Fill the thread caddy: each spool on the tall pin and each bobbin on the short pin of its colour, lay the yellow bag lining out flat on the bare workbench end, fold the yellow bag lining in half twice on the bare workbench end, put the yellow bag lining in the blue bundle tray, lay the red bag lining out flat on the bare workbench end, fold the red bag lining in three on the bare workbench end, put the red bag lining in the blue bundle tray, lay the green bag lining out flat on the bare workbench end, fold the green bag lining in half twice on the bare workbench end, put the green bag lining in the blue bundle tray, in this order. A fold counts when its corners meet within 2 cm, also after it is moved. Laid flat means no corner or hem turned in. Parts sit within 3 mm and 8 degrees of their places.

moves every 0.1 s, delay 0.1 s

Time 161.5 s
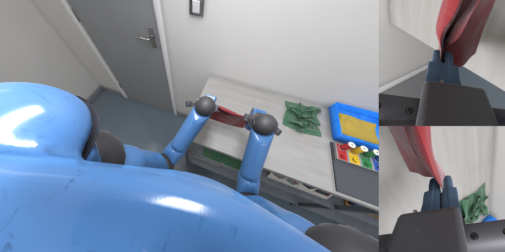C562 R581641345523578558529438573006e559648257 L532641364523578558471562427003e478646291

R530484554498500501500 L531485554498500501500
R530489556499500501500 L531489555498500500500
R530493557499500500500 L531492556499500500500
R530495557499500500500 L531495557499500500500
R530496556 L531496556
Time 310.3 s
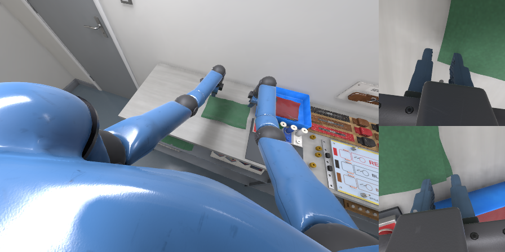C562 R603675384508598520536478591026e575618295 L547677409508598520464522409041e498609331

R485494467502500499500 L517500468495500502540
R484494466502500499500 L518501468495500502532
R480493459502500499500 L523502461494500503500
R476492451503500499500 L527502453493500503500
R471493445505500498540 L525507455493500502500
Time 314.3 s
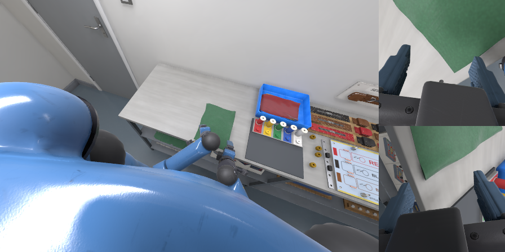C562 R551673307527570566526428565083e568647197 L517674330500581558500558419083e448653264

L485497485512525499500
L488498487510521498500
L491499490507516498500
L495499493504510498500
L498499496503506499500
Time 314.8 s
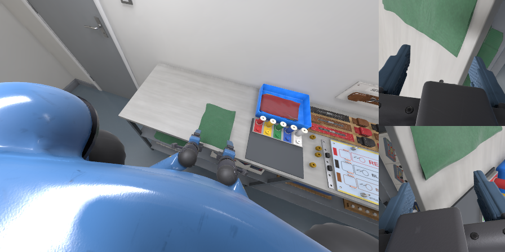C562 R551673307527570566526428565083e569647197 L511673323525570567476571434083e424647254

hold
hold
hold
L499500500
L500500503499498500460
L502501509497494501460
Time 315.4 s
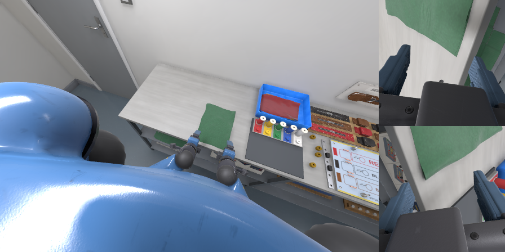C562 R551673307527570566526428565083e568647197 L510673323526570567474572435083e423647254

L505502517494489502460
L507503525491484502500
L509504534489478502464
L512504541486473501500
L514504544484471500500
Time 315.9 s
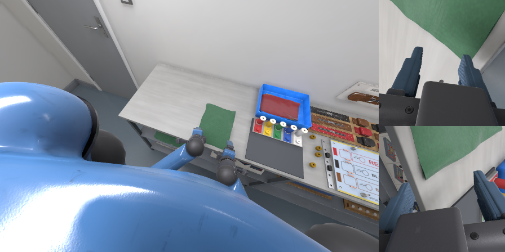C562 R551673307527570566526428565083e568647197 L514675336505580560494560420043e450653265

L515503545483470498500
L515503545484469496500
L516502545485469494500
L518502545486469492500
L519502545486470491500
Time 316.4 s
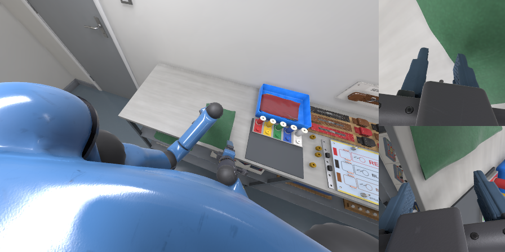C562 R551673307527570566526428565083e568647197 L524677364485596524553529420037e480645294

L519502544488470489500
L520502544490470488500
L519502541492473488500
L516502535494478489500
L512507525497484491500
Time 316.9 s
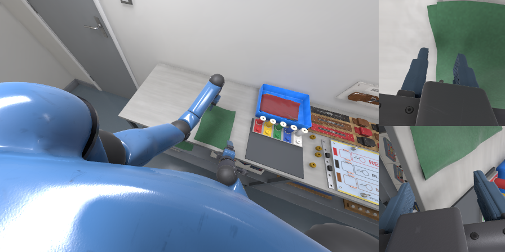C562 R551673307527570566526428565083e568647196 L533678385496600501588504452037e490626320

L508516514499491494500
L504521505500497497500
L502520502
L501514500501500500483
L499506500
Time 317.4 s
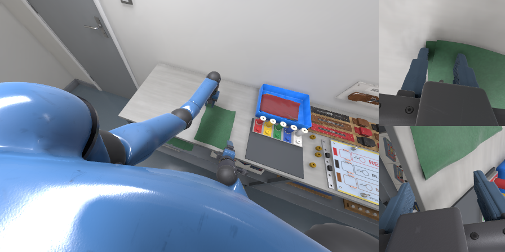C562 R551673307527570566526428565083e568647197 L536687391503600498593496463037e491622325

L497503500
L495503501
L495503501
hold
L498503500
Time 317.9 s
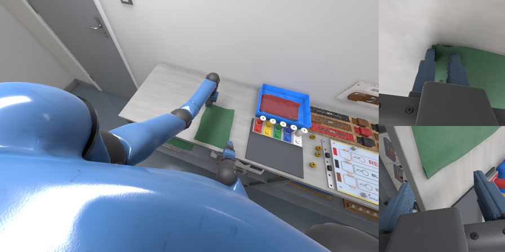C562 R551673307527570566526428565083e568647197 L534687392503600499593496463020e490623325

hold
L498496499
L498484497500502500500
L497476491503507501500
L493476479507513502500
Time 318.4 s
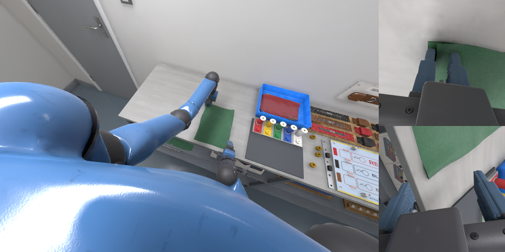C562 R551673307527570566526429565083e568647196 L534682391503600500592497461020e489626322

L489479469510519502500
L487483463512523501500
L486486460514526501540
L484488456515528502540
L483490451515530504540
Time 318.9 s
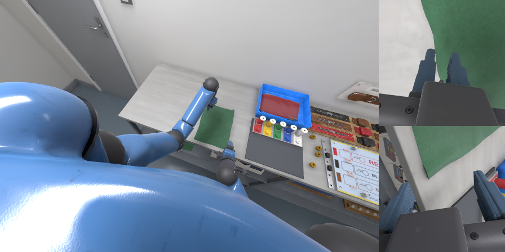C562 R551673307527570566526428565083e568647197 L527672373505598521569511429020e477645298

L482495450515530509540
L481501451515528513540
L482504453516527513540
L482504454517528512526
L483504455519528510500
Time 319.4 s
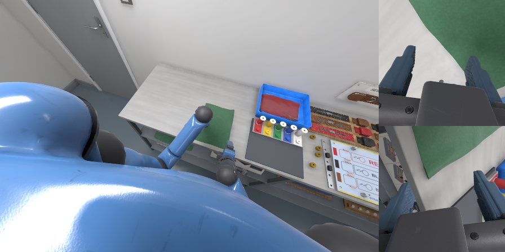C562 R551673307527570566526428565083e568647197 L516672344507587548513547413089e456653269

L485503458519526507500
L488502463516523504500
L491501470513520502500
L494501479510514501500
L497501487506509500500
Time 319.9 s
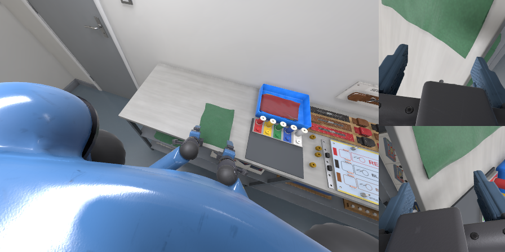C562 R551673307527570566526428565083e569647197 L510672326523572565478569431089e426648253

L499501494503504500500
hold
hold
hold
hold
hold
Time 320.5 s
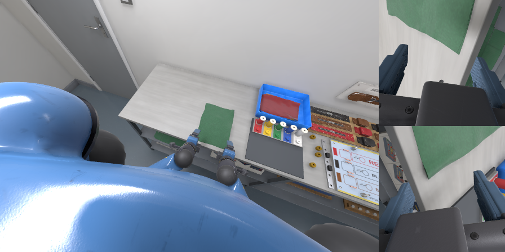C562 R551673307527570566526428565083e568647197 L510673324526569567475572435089e422646253

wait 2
R501508501501500500506 L500508501500500500497
R501518503 L501518502
R501528504 L501528503
R502533505 L502534504
R502533504 L501534503
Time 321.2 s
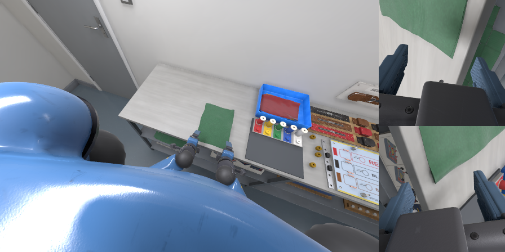C562 R552683308527569567526428564089e568647196 L510682325526569567475572435086e422646252

R501529503 L501529502
R500522502 L501522501
R500515499 L500515499
R498508493 L497508494
R495502487 L495502488
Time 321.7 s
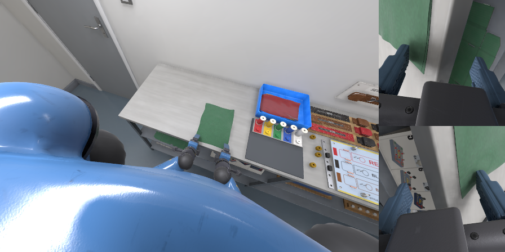C562 R552695309527569567526428564090e568647196 L510695325526569567475572436086e422646252

R493501482 L493501483
R493501480 L492501482
R494502482 L493501484
R495501487499500500480 L495501488499500500482
R500497498 L500497498
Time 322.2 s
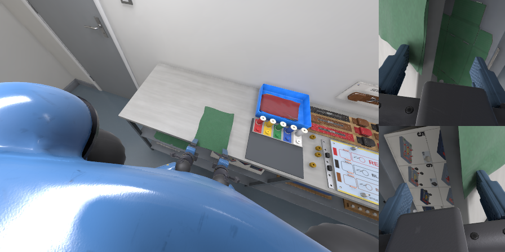C562 R549695301527569568526427564090e576644194 L507695317526569567475572436086e415644256

R504493510498500501460 L503493509499500501460
R506489517499500501460 L506489516499500501460
R506487517500500500462 L507488516500500500463
R504485510 L504485509
R501483502500500500474 L500483501500500500474
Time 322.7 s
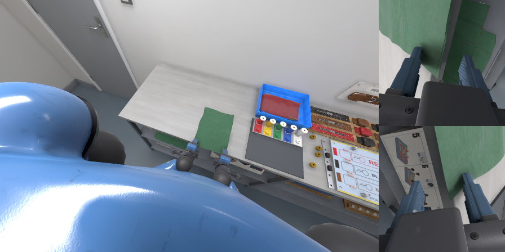C562 R551690306527569567526428564039e570646195 L509690323526570567475572435039e420646253

R498485495 L498485495
R496488491500500500477 L497489492500500500477
R496495491 L497495491
R497502493 L497502493
R499503496 L498503496
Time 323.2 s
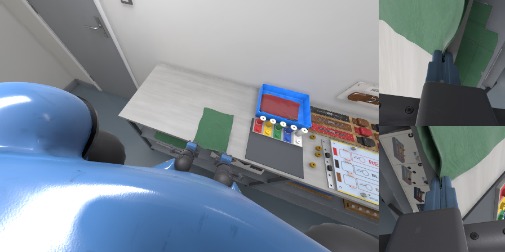C562 R549685303526570567526428564002e573645194 L508685319526570567475572435002e417644254

hold
hold
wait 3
R500500501
hold
hold
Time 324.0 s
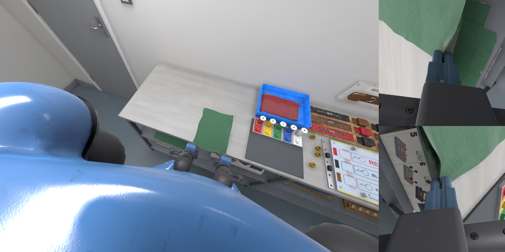C562 R549685303526570567526428564002e573645194 L508685319526570567475572435002e416644254

hold
R502490506498500501500 L502491506498500501500
R505479514495500502500 L505480514495500502500
R508469525491500503500 L508469524491500504500
R511462534487500504500 L511462533488500505500
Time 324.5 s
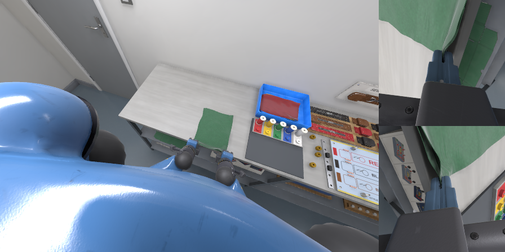C562 R552677309524575562528434570002e565648200 L510677325524575562472566430002e426648253

R513461540485500505500 L513462540485500506500
R514465544483500506500 L515466544483500507500
R516475549482500507500 L517474549482500507500
R518485552481500507500 L517484552482500507500
R518499553481500507500 L517498553482500507500
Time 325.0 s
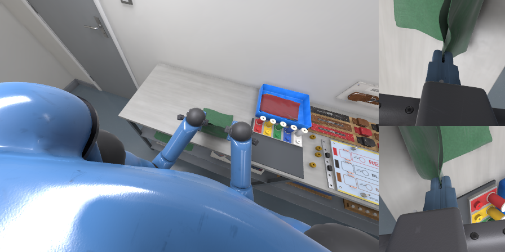C562 R560662333514593534534463586002e554651246 L518661349514593535466537414002e466652280

R517511551482500507500 L517511552483500507500
R515520545483500507500 L515519547484499507500
R512523538485500506500 L512523540484499506500
R508520528488500505500 L509520529487500505500
R505515518492501503500 L506514518491500504500
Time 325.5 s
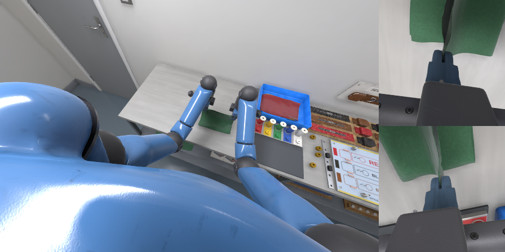C562 R568671356501600503536496593002e559637278 L526670373502600504463504407002e482638308

R501508508496501501500 L503508509496500502500
hold
R499500499
hold
hold
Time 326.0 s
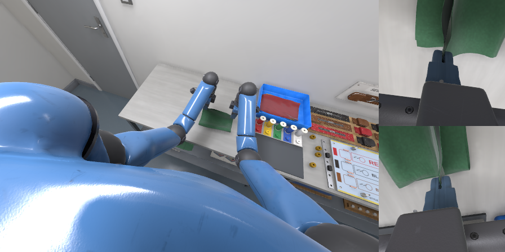C562 R568673359500600500537500593002e560635282 L527672376500600501463501407002e484636312

hold
hold
R500500501
L500500499
hold
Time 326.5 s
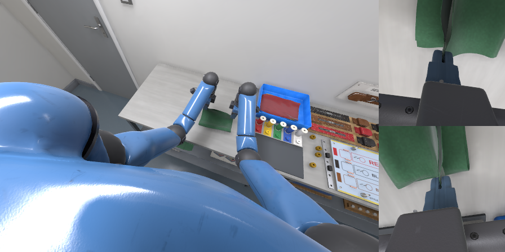C562 R568673359500600500537500593002e560635282 L527673376500600500463500407002e484636311

hold
hold
R501506504 L502507506
R503513508 L504515511
R505518512 L505521515
R505521515500500500524 L505523517500500500524
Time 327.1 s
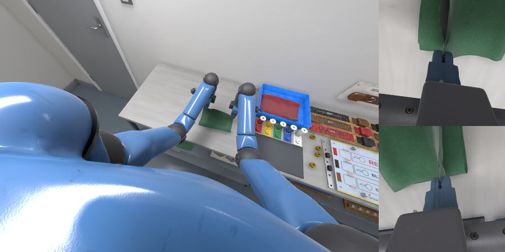C562 R569677361500600500537500593002e561633284 L528677379500600500463500407002e485634314

R505519514 L504520514
R504514510 L503514510
R502506505 L502507505
L501500501
R500498499
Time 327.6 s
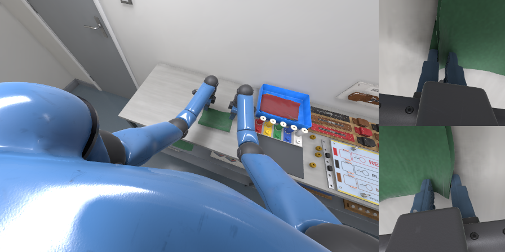C562 R571685367500600500537500593026e562630287 L530685384500600500463500407026e486631317

R500497500 L500497501
R503494508 L503495508
R506490512 L506491512500500500538
R504483498503500499500 L510485498
R500477479506500498500 L513481480
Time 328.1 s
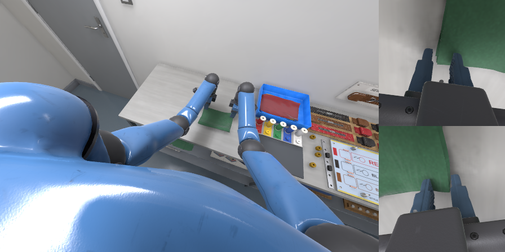C562 R573681369500600500537499593026e562629288 L532682387500600500463500407027e489628319

R498477464508500497500 L516483466
R498483454509500496500 L520491459
R498489449510500496540 L523500457
R495493446512500495540 L520511466
R492495442515500494540 L515520476
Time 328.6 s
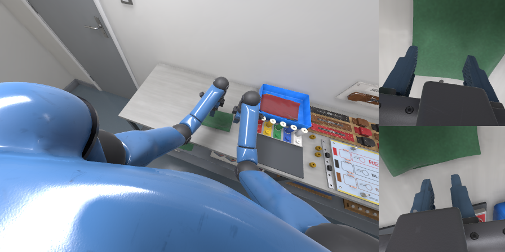C562 R572672348507598518536481591028e558647261 L542677368500600501463501407064e491635308

R487498441517500493540 L508522486
R481501442519500492540 L502520494
R477504446520500492529 L500514498500497500500
R476505451519500493500 L499505498500494500500
R480505460516500494500 L499503496500488500500
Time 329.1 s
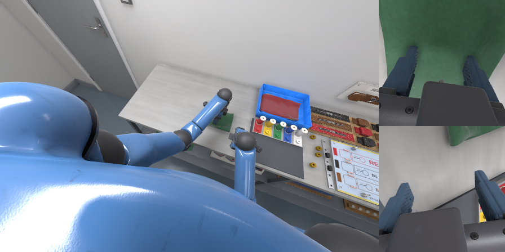C562 R563672318520584550531446578094e556652210 L545687363500600500466500406064e491637305

R486504473512500496500 L499503494500482500500
R492502485507499498500 L498503492499475500500
L497503490499468500500
R499501499 L496503488500464500500
L496503486500462500500
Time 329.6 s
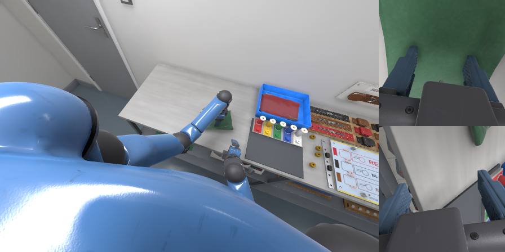C562 R557673307524574562527433569094e563647195 L544687359500600501510501401064e488639301

R500500500 L496503485499460500500
L496503486499459500500
L496503486499460500500
L496503486499460500500
L495503486499460500500
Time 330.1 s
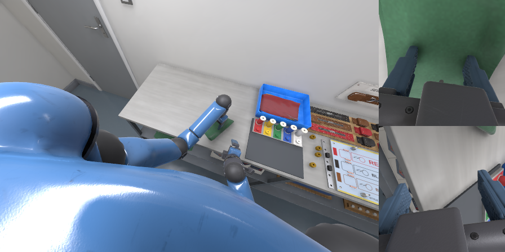C562 R557673307524575562527433569094e563647195 L542687352500600501575500434064e485643296

L495503486499460500500
L495503486499460500500
L495503486499460500500
L494503486499460500500
L494503486500459500500
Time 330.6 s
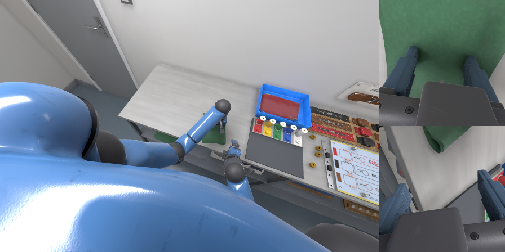C562 R557673307524575562527433569094e563647195 L540687344500600500599500510064e482645292

L495503486500459500500
L495503487499460500500
L495503488499461499500
L495503488500462499500
L495503488500467500500
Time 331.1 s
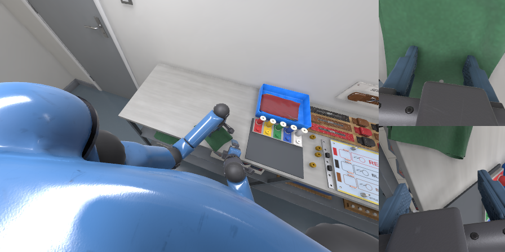C562 R557673307524575562527433569094e563647195 L538687338500600500572500570064e478648287

L496503490500473500500
L497503493500479500500
L498503495500486500500
L498498497500492500500
L499488499502496499500
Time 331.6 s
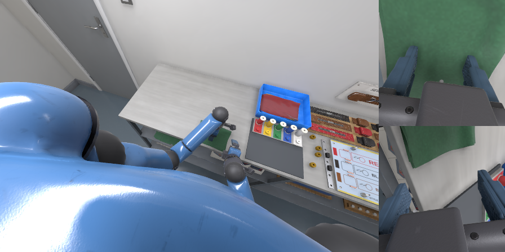C562 R557673307524575562527433569094e563647195 L536687334500600500539500592064e476649285

L496479498505499498530
L490475495510500496500
L483479492515500494500
L475488489520500492500
L470494487524500491500
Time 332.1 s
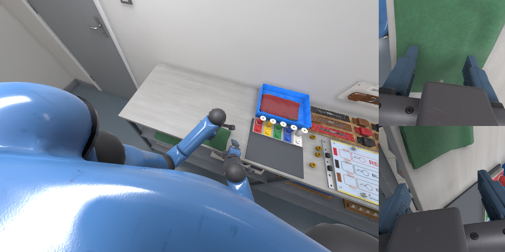C562 R557673307524575562527433569094e563647195 L530676331507598518536480591074e464652274

L469495486526500490500
R496500501 L472494488524500491500
R489500504 L477495490520500493500
R485500506 L483496493515500494500
R485500507 L489498496510500496500
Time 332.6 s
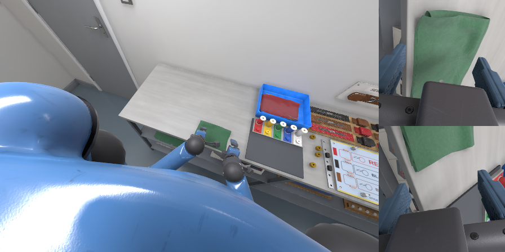C562 R554673308524574562527433569094e565648199 L516674325522579557529439574094e433650257

R489500505 L494499497506500498500
R494500502
hold
L500500500
hold
